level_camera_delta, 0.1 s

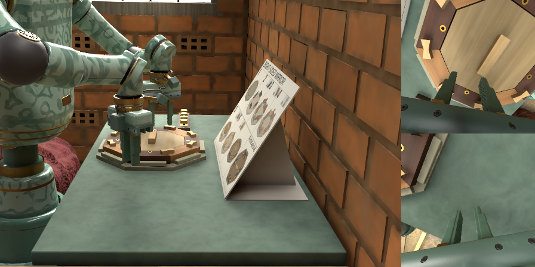R -157 391 1059, 0 100 1, 72 0 -70, 23. L -110 386 1368, 0 100 0, -96 0 -29, 42. Base. Camera 1284, 1 29 96, 100 -2 0

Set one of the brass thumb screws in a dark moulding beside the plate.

R500500500 L518500551500481500500 B500500500
